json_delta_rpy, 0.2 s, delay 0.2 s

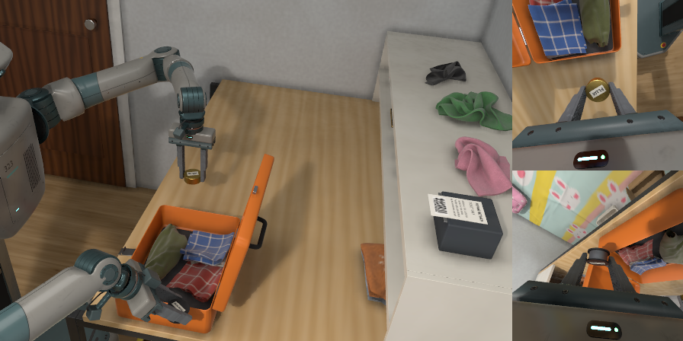R 599 -279 136, 53 35 -77, -53 85 1, 51. L 540 210 161, 0 0 -100, -99 11 0, 54. Base. Camera 774 -1033 1068, -3 82 -57, 99 8 6

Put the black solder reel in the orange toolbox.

{"right": {"position": {"x": -4.0, "y": 10.7, "z": -0.3}, "rotation": {"roll": -0.2, "pitch": -0.7, "yaw": -7.2}, "grip": 0.35}, "left": {"grip": 0.38}}
